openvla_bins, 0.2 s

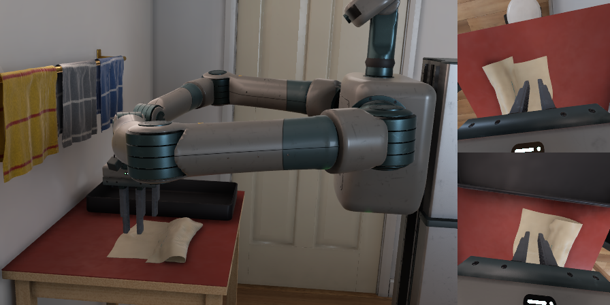R -220 160 1408, -3 98 20, 99 5 -10, 23. L -238 188 1281, -2 96 29, -99 -5 10, 23. Base. Camera 539, 3 -97 -23

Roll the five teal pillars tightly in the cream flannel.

116 138 133 130 128 129 45 116 139 131 122 128 129 46 128 128 128
